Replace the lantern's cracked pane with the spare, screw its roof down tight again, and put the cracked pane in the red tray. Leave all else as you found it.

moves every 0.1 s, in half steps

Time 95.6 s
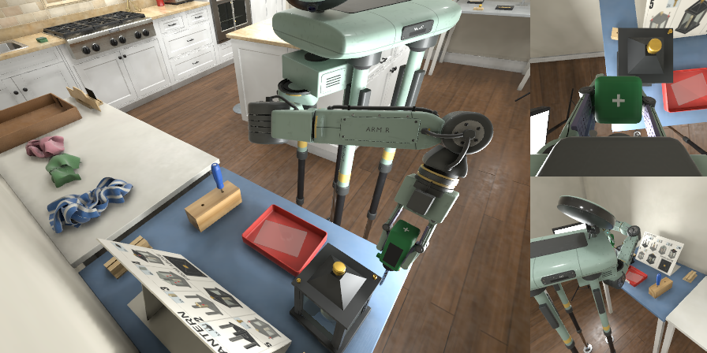C541 R558620325466588467429499571042e496578386

R514514428e537512486
R490518431
R464522432
R448526434
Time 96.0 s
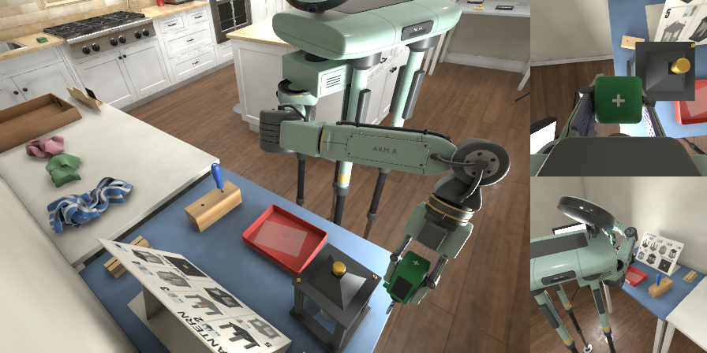C541 R555625311467588467429500570042e502582382

R450524449
R458516465e484508500
R468508486
R474502501
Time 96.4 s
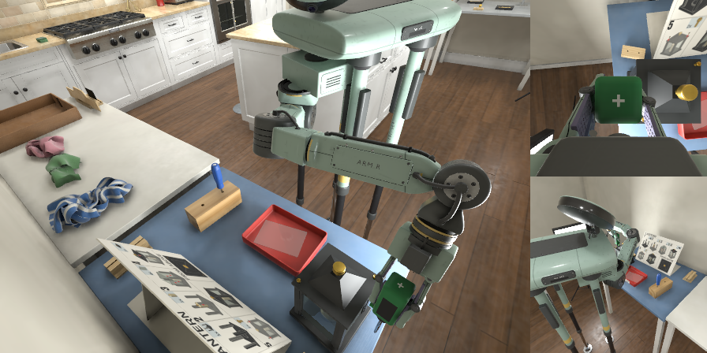C541 R548628304467588466429500570042e499584382

R479500512
R482498516
R487498512
hold
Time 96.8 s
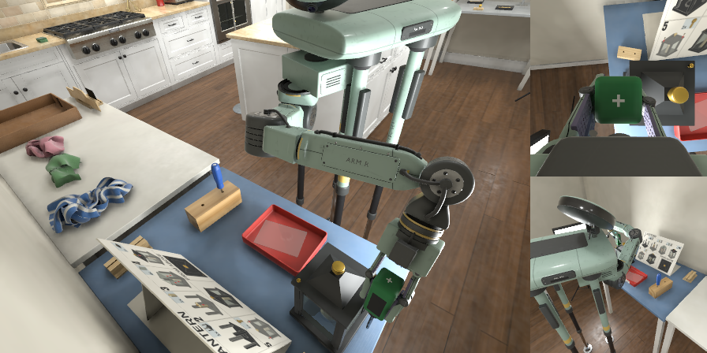C541 R544628307467588466429500570042e494584384

hold
hold
R513496488
R526492477
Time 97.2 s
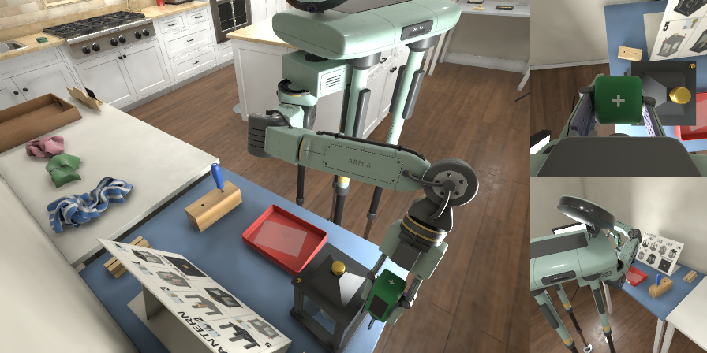C541 R546628305467588467429500570042e495584383

R524480479498496500500
R513462488498492500500
R502434498498490500500e507468511
R503414506500486500500e504458518
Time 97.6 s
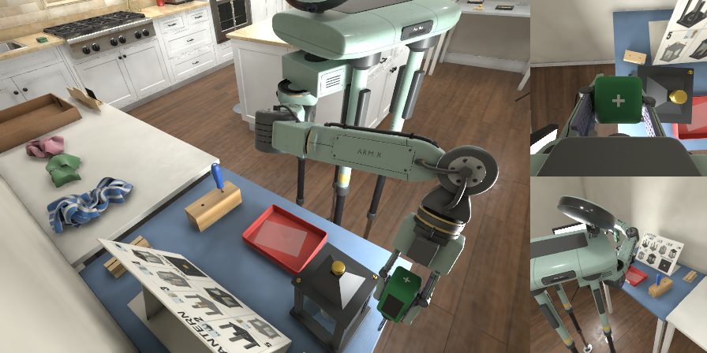C541 R548618303469588464425500566042e500582383

R503410522500484500500e495456523
R500412538500482500500e483456528
R501422558500482500500e469462530
R502430572500482500500e460482523
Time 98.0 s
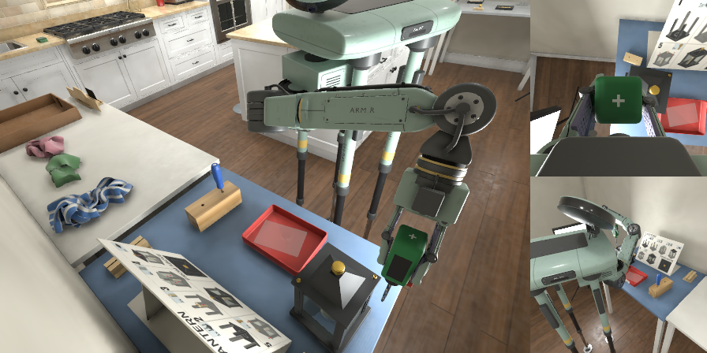C541 R549601313474588460417501555042e496573388

R500452570500486502500e464494516
R499474559502490502500
R500488536
R502496514502498500500
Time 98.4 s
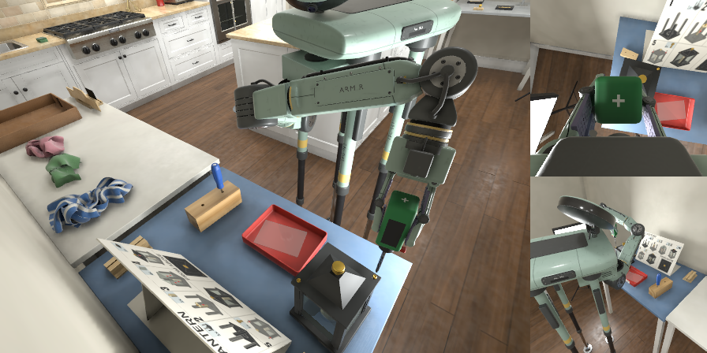C541 R549595323476588458413500550042e490571392

hold
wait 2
R500498502
hold
hold
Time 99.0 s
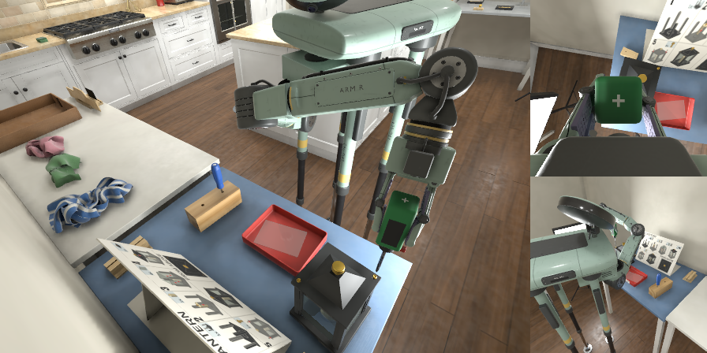C541 R549596323476588459413500549042e490572391

R500510500
R500518502
R500520502
R500514502
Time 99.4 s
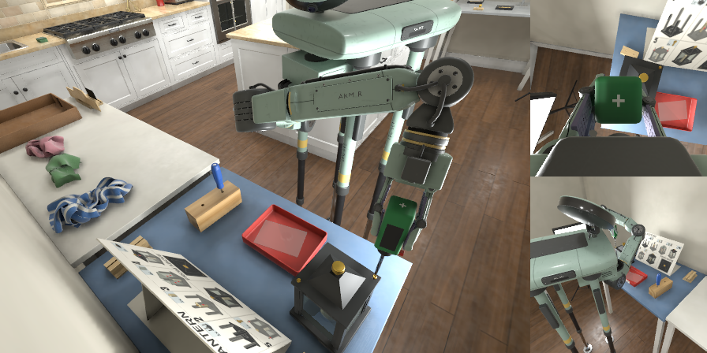C541 R549599323476588459413500549042e489573391

R500510500
R500510500
R500510500
R500510498
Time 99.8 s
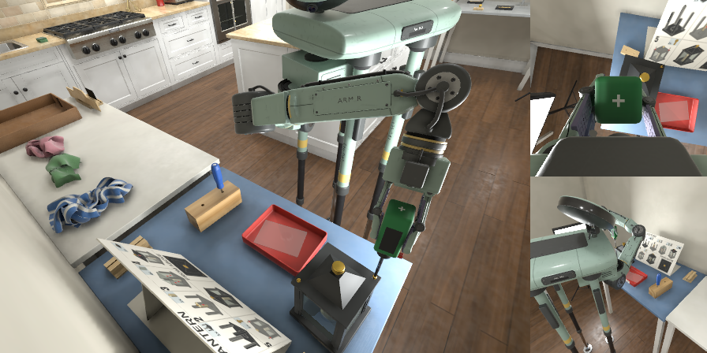C541 R549601323476588458413500549042e488574391

R500512498
R498514498
hold
R498514496
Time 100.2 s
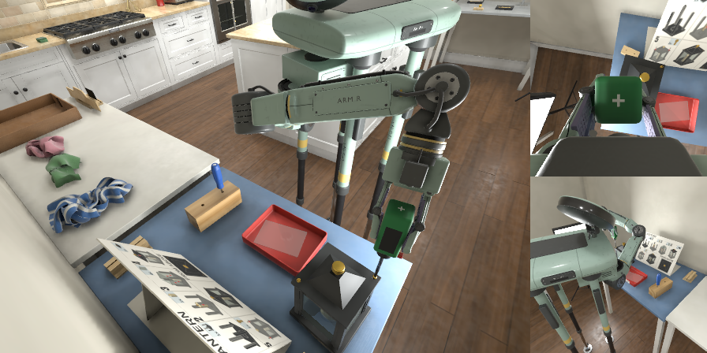C541 R549601323477588458413500549042e488575391

hold
hold
hold
R498516498
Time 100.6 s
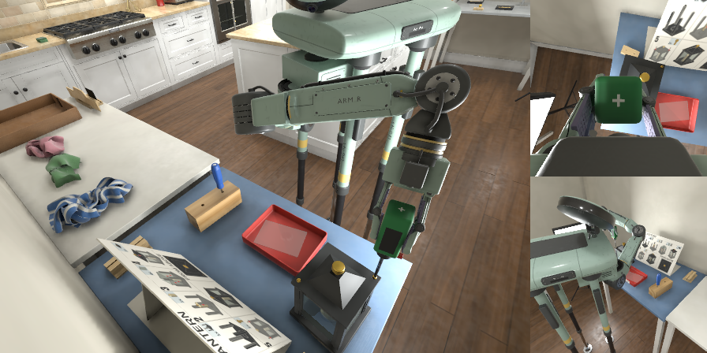C541 R549601323476588458413500549042e488575390

hold
R500516496
R500516496
hold
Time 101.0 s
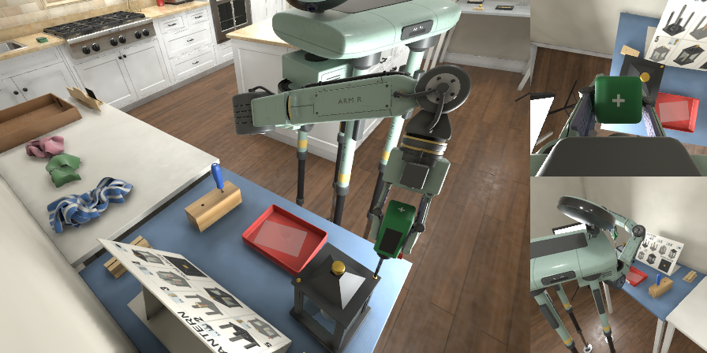C541 R549601323476588458413500549042e488575390

R498516496
R498516496
hold
hold
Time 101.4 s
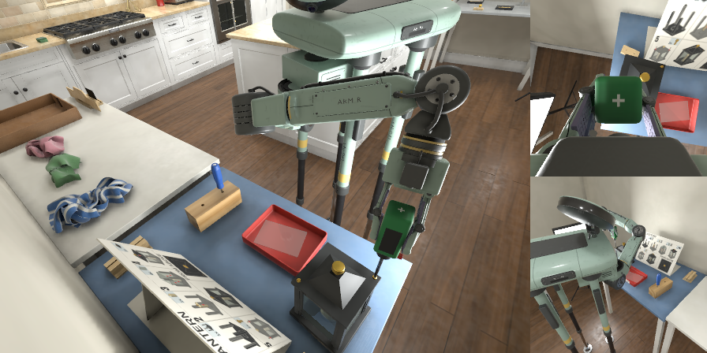C541 R549602323476588458413500549042e488575390

R498516496
hold
R498516498
hold
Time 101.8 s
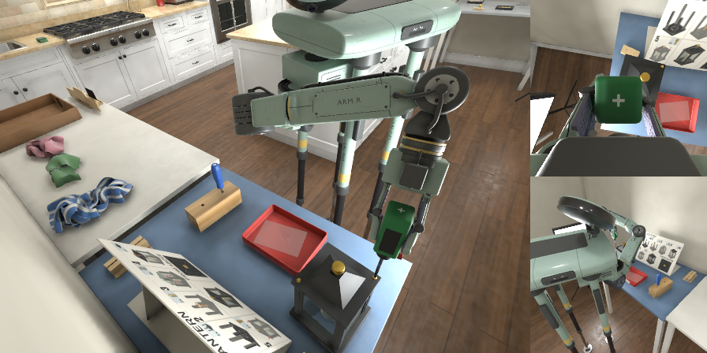C541 R549602323476588458413500549042e488575390

hold
R498516496
hold
R500516496
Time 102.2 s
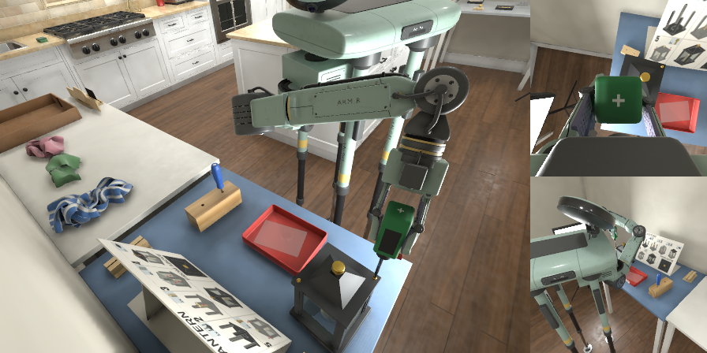C541 R549602323477588458413500549042e488575390

hold
hold
R498516498
hold
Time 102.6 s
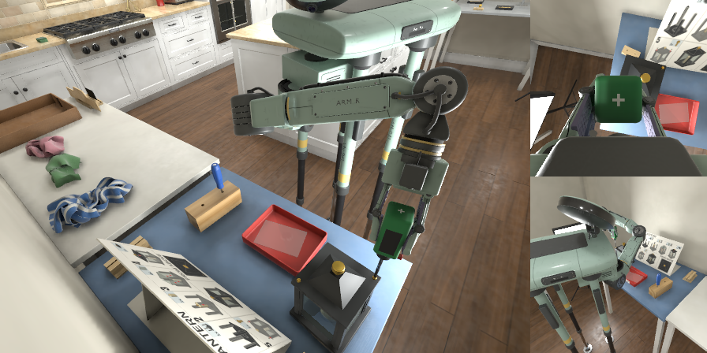C541 R549602323477588457412500548042e487575390

R498518498
hold
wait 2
R500510498
R500502500e502494502
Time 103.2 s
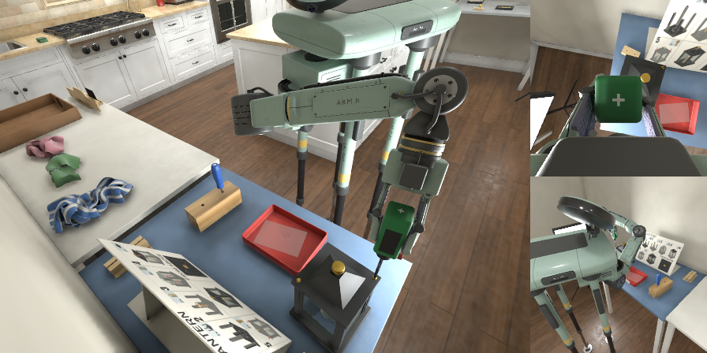C541 R549602323477587457412500548042e487575390

R500494500502500500500e500492504
R500486500502496500500e499492506
R500472502
R499462506
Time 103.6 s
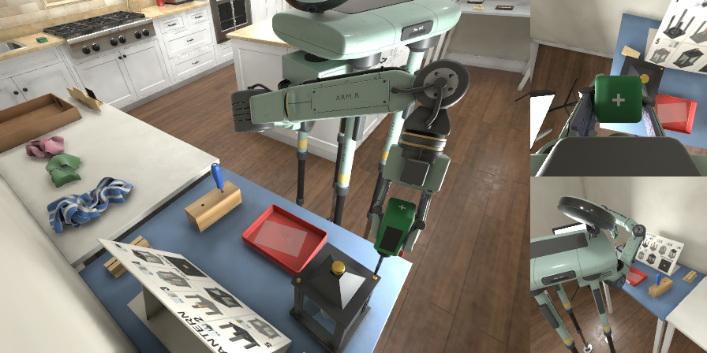C541 R549599323478588458411500547042e488574391

R489468513
R472472521
R450470536
R435470546500502500500
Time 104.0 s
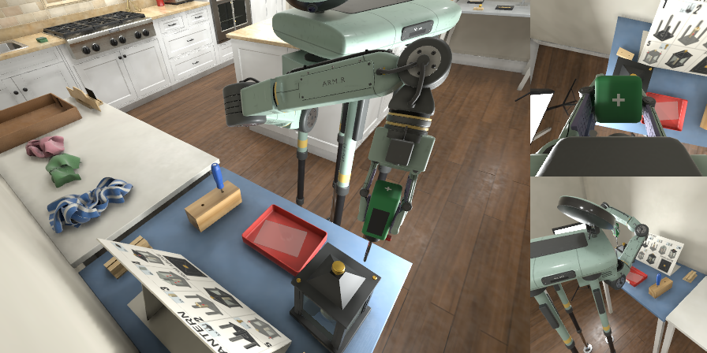C541 R541592329478588457411500546042e483571395

R426476543e439494543
R425484529500504500500e443498543
R423494509e448506534
R424504491502502500500e456516523
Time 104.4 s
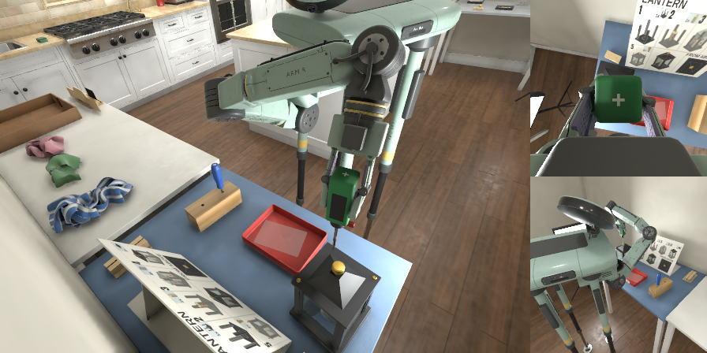C541 R527590334477588457412501548042e470571403

R422516469502502500500e462524517
R420524455e467526512
R432524456500504502500e477522507
R449520464e484518504
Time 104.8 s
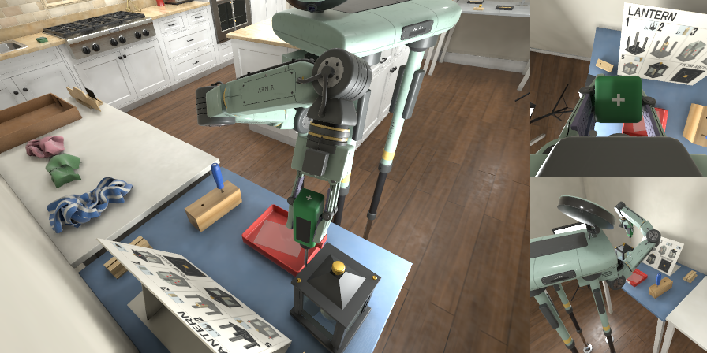C541 R510595325476588459413500550042e464576406

R473510479e492510503
R491502491e496504502
Re498500502
hold
hold
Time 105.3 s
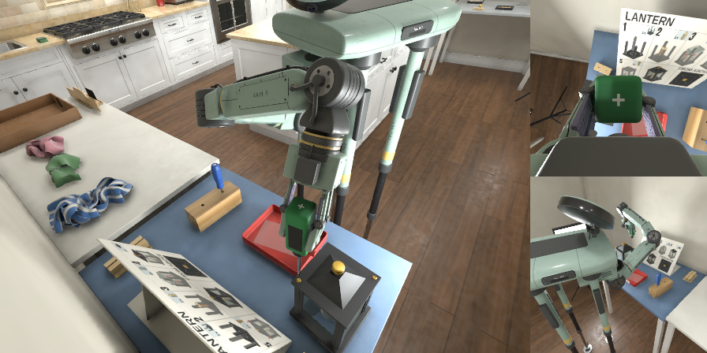C541 R508596323476588459413500550042e463578406

R500498502
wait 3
R500508500
R500518500
R500520500
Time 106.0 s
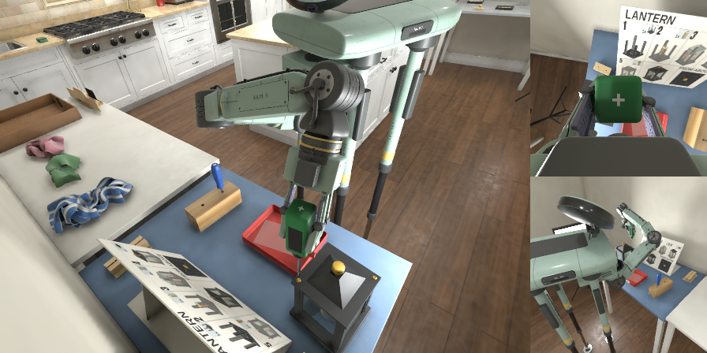C541 R508598323476588459413500550042e462579406

R500514500500500498500
R500510502
R500510502
R500510500
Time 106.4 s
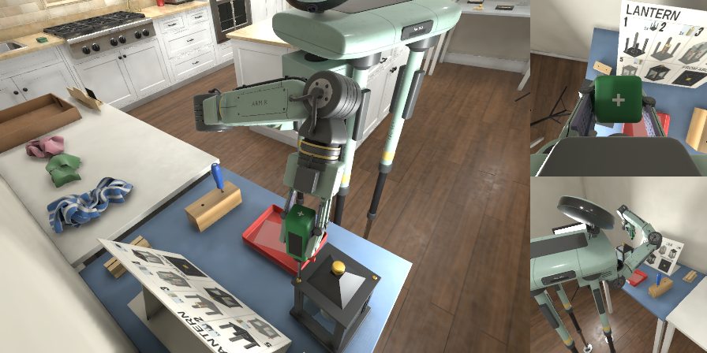C541 R508601323476588458413501550042e461581406

R500510498
R498510498
R498514498
hold
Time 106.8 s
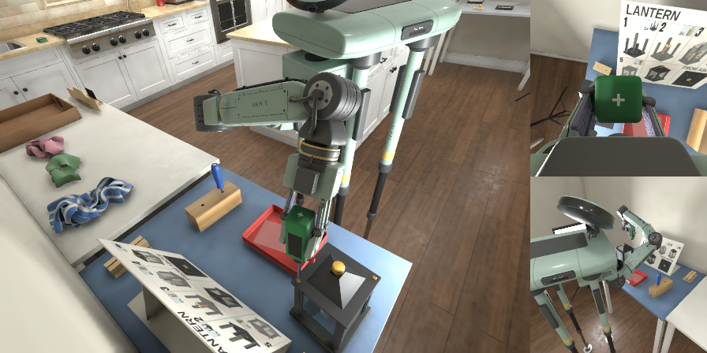C541 R508601323476587458413501550042e461581406

hold
hold
R500516498
hold
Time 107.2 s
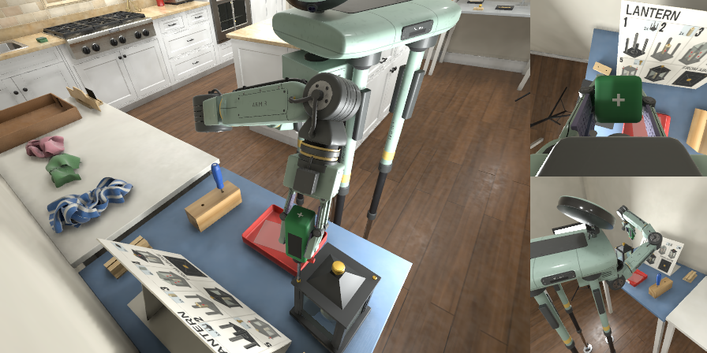C541 R508601323476587458413500550042e461581406

hold
R498516496
hold
R498516498
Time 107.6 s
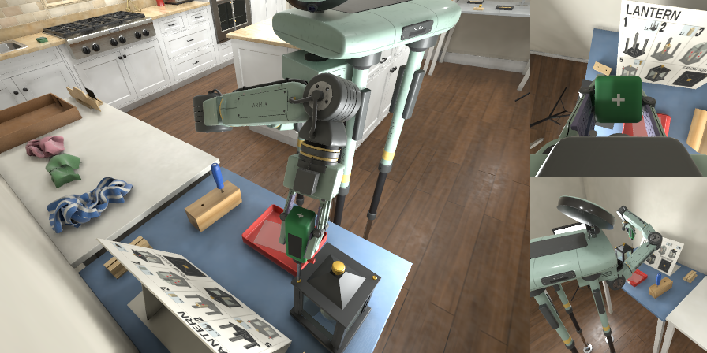C541 R508601323476587458413500550042e461581406

R500516498
hold
hold
R498516498
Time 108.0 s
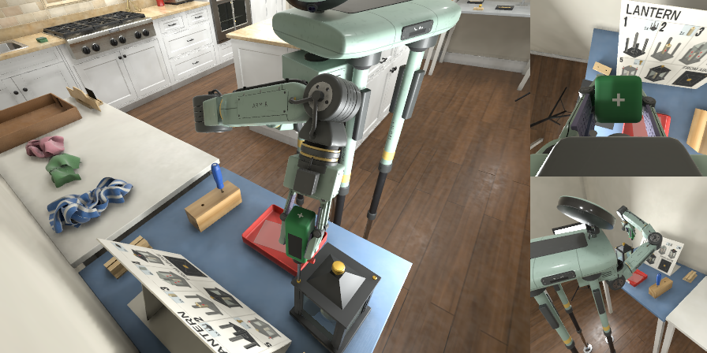C541 R508602323476587458413500550042e461581406

hold
hold
R500516498
R500516498
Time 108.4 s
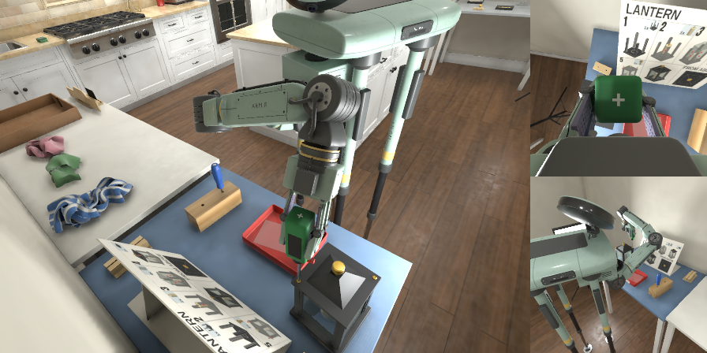C541 R508602323476587458413501550042e461582406

hold
hold
R498516498
hold
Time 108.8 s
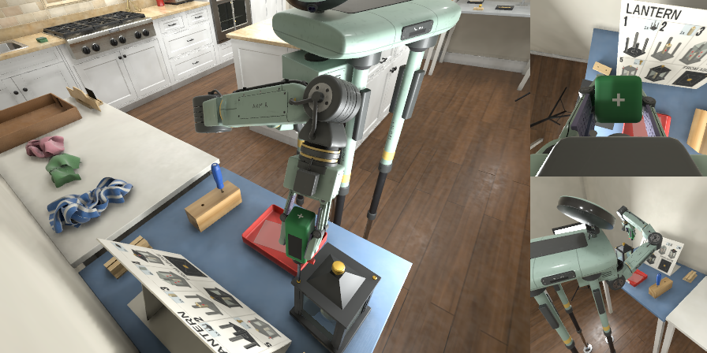C541 R508602323476587458413500550042e461582406

R500516498
hold
hold
hold
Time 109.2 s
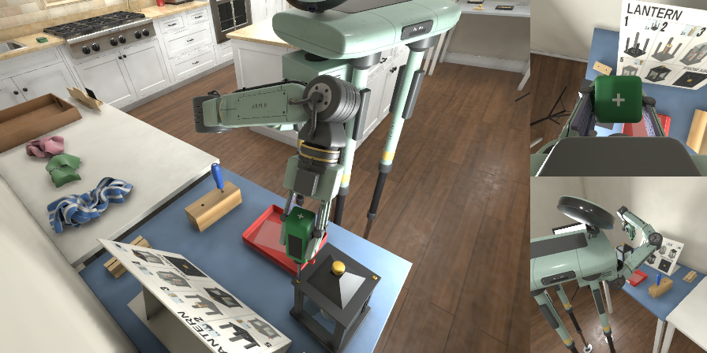C541 R508602323477587457413500549042e460582406

R498518498
hold
hold
hold
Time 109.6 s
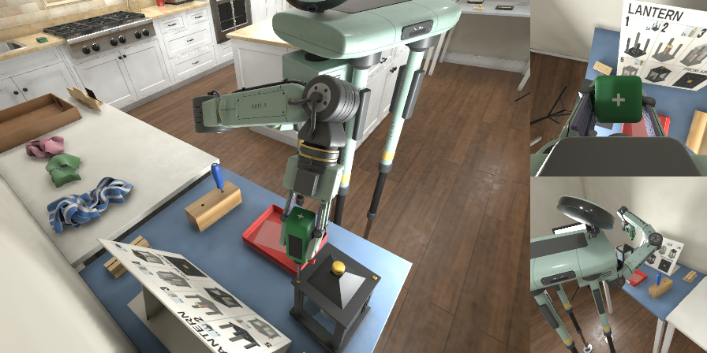C541 R508602323477587457412500548042e460582406

R500510498
R500502500502502500500
R500492500502498500500e502490504
R500482500502496500500
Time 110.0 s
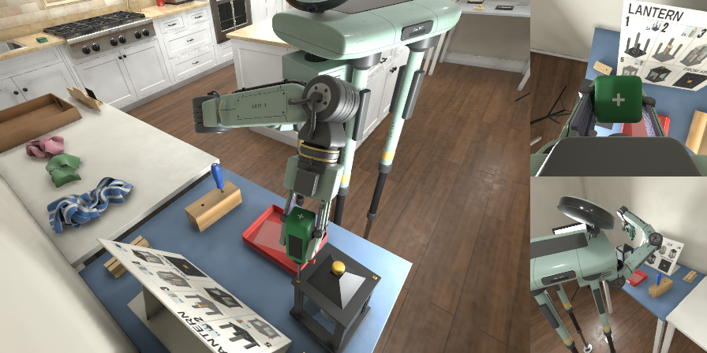C541 R508602322477588457412500547042e460581406

R500470504
R501466508
R500478520500504500500
R502492532500508500500
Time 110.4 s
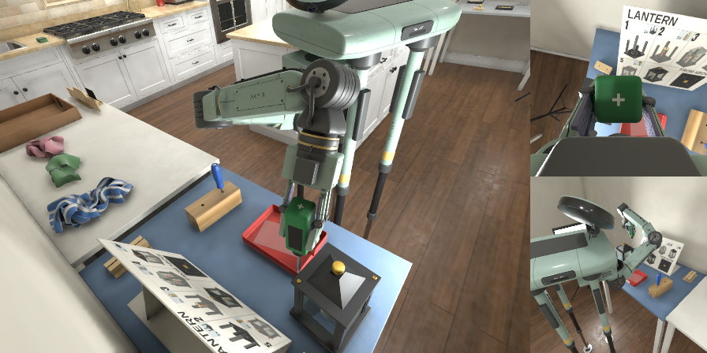C541 R508597324478588458412500547042e461579407

R501516542500512500500
R501538542500514500500
R501566544500518500500e476518515
R501586544502520500500e475524513
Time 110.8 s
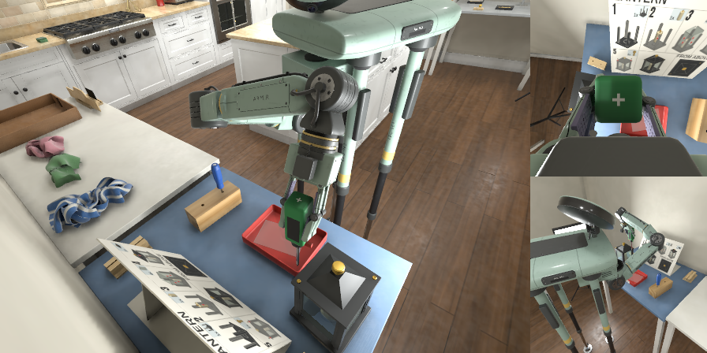C541 R508604333473587460417500556042e457581410

R501598542502522500500e477530509
R502592536502520498500e484532502
R501576528502516498500e488528499
R502554520502512500500e494520497
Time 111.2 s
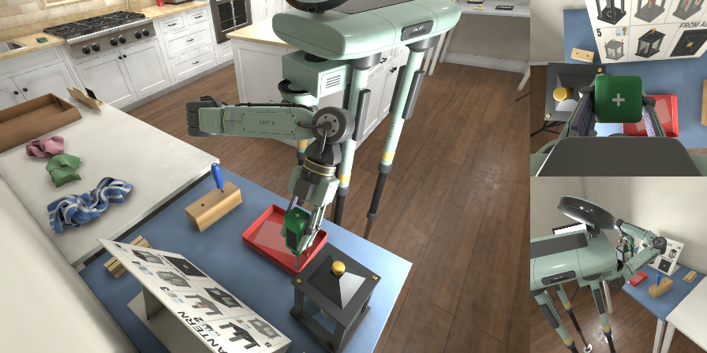C541 R508624341468588464426500567042e453587411

R507530505500508500500e503510490
R515514494500504500500e510502485
R518504486
R516500484
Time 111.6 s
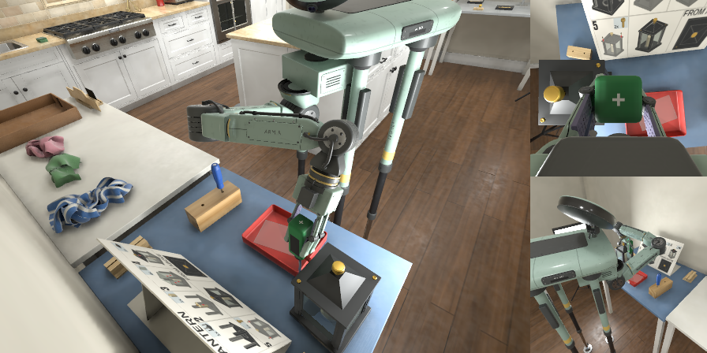C541 R510628341467588466429500570042e455588408

R511498489
hold
R502496500
hold
R498498504
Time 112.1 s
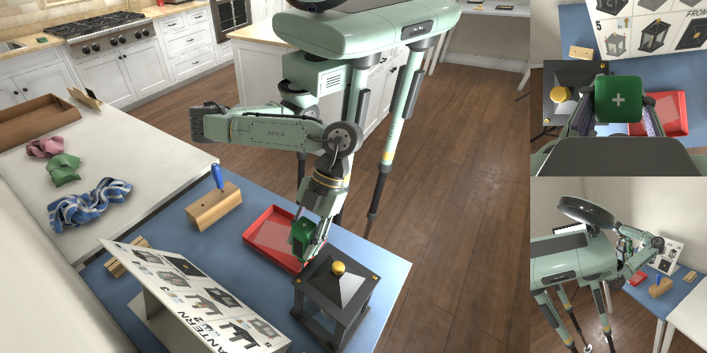C541 R511628339467588466429500570042e456588407

R484498518
R462498537
R440494553e452486574
R427494565e447472599
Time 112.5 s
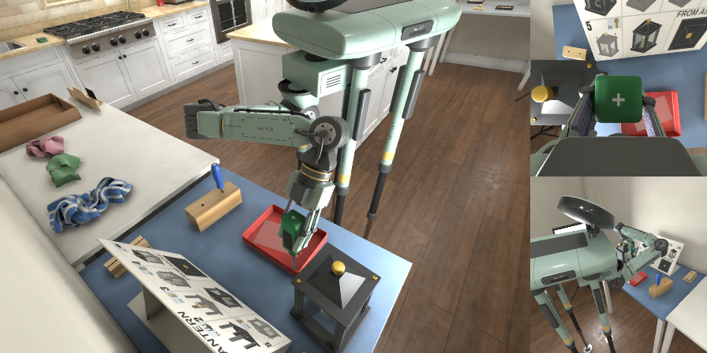C541 R504628346467588465428501570042e449588415

R422492572e448486605
R420492574e448508605
R420494572e454520604
R418492572e463506617
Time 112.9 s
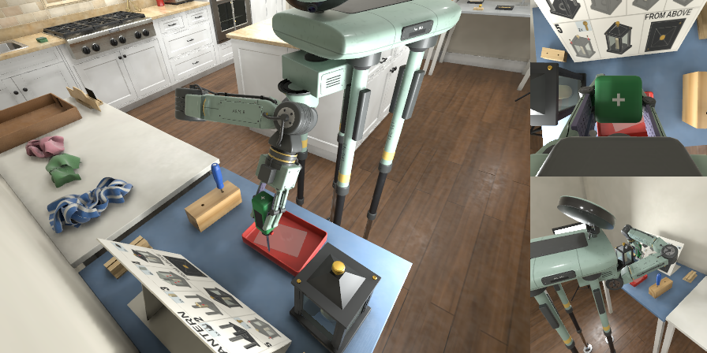C541 R488627361467588465428501570042e438588438

R420492570e474496626
R418492572e480510625
R421492570e485530614
R420492570e491538612
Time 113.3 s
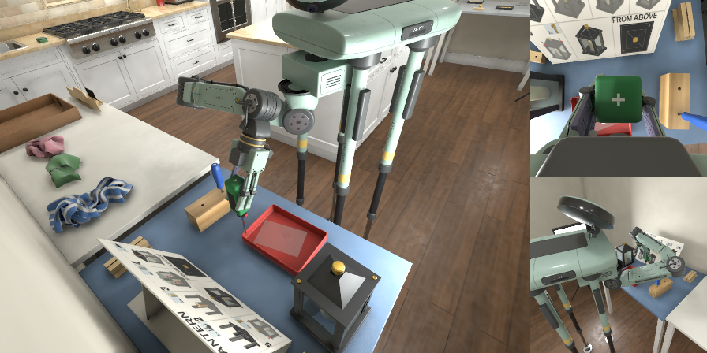C541 R472625374467588465428501570042e434591464

R421492570e504522620
R420492572e519510625
R420492572500502500500e524520616
R420492572e524538600
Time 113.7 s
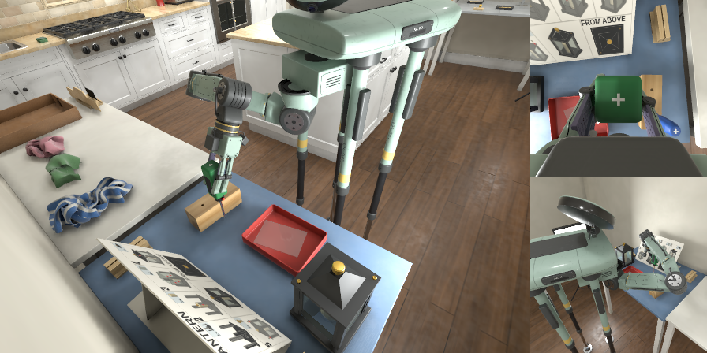C541 R453624391467588465429501570042e436597490

R421494570e524546586
R425494567e527542575
R434494558
R449494544
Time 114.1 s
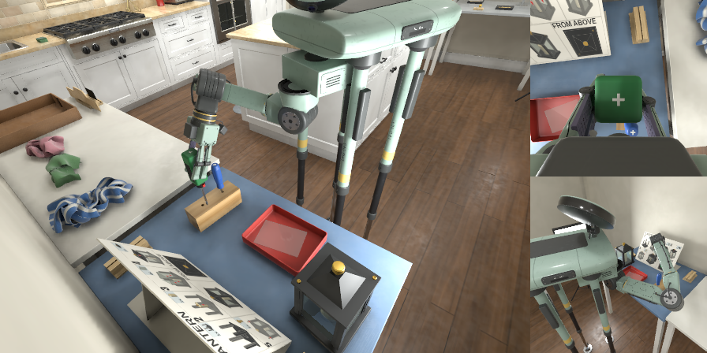C541 R437623405467588465429501570042e441606506

R473496523
R489496509
hold
hold
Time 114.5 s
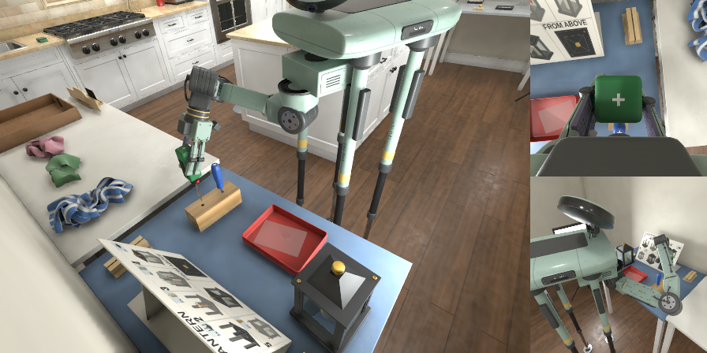C541 R433622408467588466429500570042e443608509

hold
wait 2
R500512500
R500526500
R502530500
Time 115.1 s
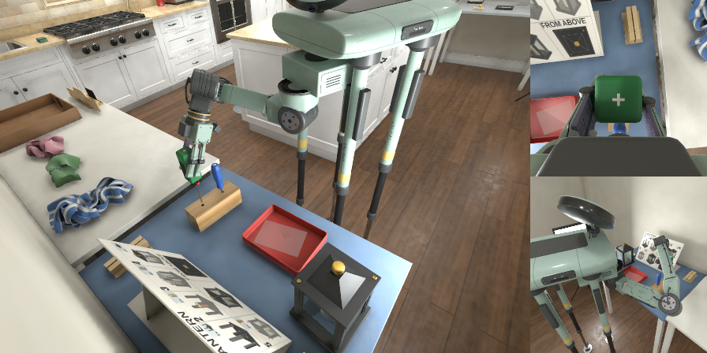C541 R433625407466588466429500570042e443610509

R502530502
R502536502e505518507
R500548500
R500554500
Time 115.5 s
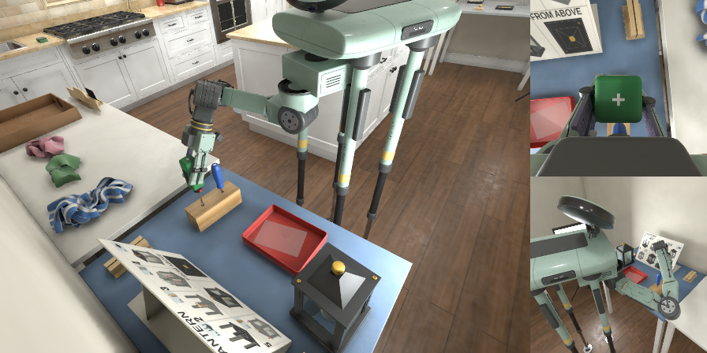C541 R434634408467588466429500570042e443615511

R502552500
R502540502
R502526502
R500510500
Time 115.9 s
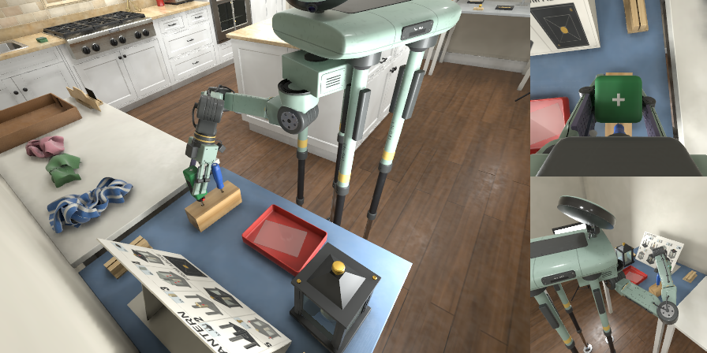C541 R434643408466588466429500570042e445621513

R500502500
hold
hold
R502502500500500500524
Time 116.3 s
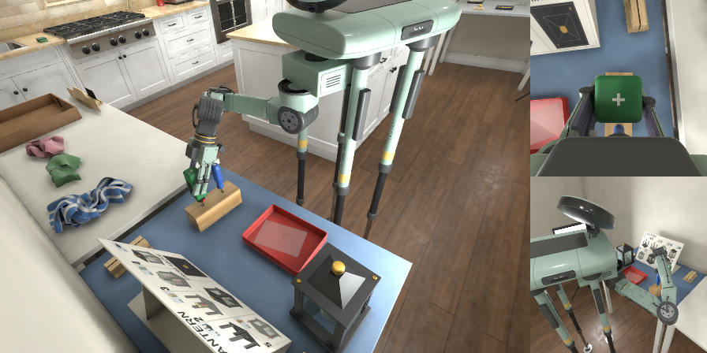C541 R434643408466588466429500570042e445621513

hold
hold
hold
hold
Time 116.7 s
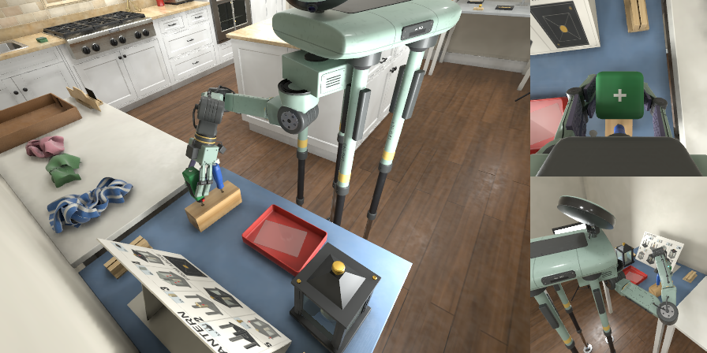C541 R434643408466588466429500570066e445622513

hold
hold
hold
R507480507e503484506
R516456516e505468509
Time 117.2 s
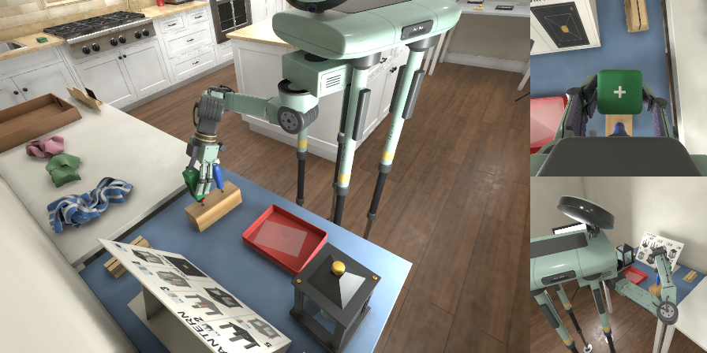C541 R435641409467588466429501570066e445620513

R523432526
R528422531
R530414533
R530410533e516440514
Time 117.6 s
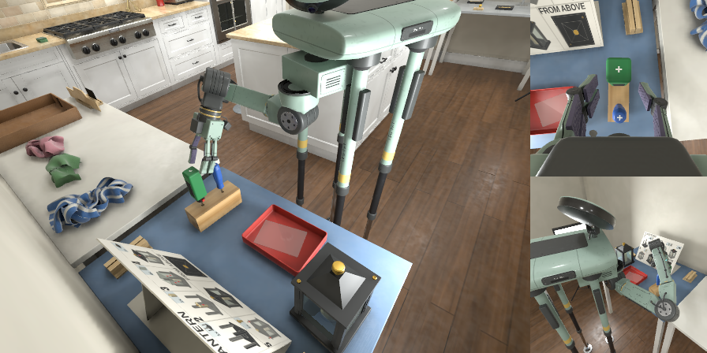C541 R441624415466588465429500570066e446612516

R527412527e529418525
R525412523e531418521
R520422520e523438509
R512442515e521454508
